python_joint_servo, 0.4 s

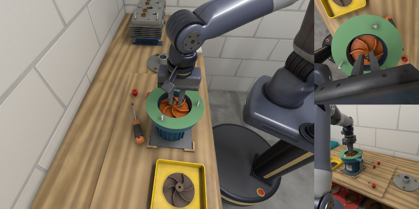R joints -49 36 71 0 73 114, 392 382 197, 1 1 -100, 90 43 1, 18. Torso joints 518. Base. Camera 262 693 596, 33 -52 -78, -85 -53 0
arm.servo_j([-0.855, 0.626, 1.237, 0.000, 1.268, 1.982])
arm.gripper.move(0.018)
torso.move(0.518)
base.move(0.000, 0.000, 0.000)

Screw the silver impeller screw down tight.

arm.servo_j([-0.855, 0.625, 1.234, -0.001, 1.271, 1.005])
